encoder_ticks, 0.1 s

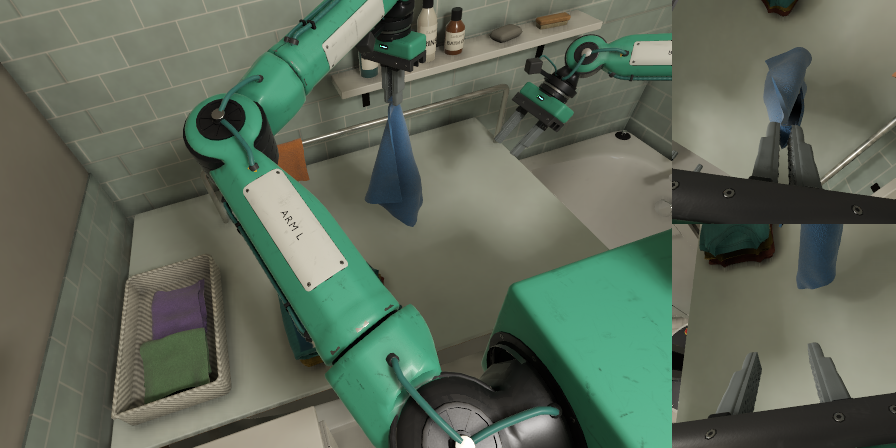R joints 100 55 -104 101 -51 58 -61, 584 -181 256, -4 65 -76, 100 7 1, 45. L joints 109 20 -88 77 105 -102 -1, 640 66 414, 0 0 -100, 87 50 0, 9. Torso joints 697. Base. Camera 4 320 820, 66 -10 -74, -29 -95 -13
3190,2669,864,3199,1471,2710,1358,45,3285,2271,1051,2919,3247,883,2035,9,697,0,0,2048

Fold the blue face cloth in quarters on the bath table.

3158,2671,870,3210,1520,2652,1321,48,3288,2278,1049,2931,3252,883,2086,6,697,0,0,2048
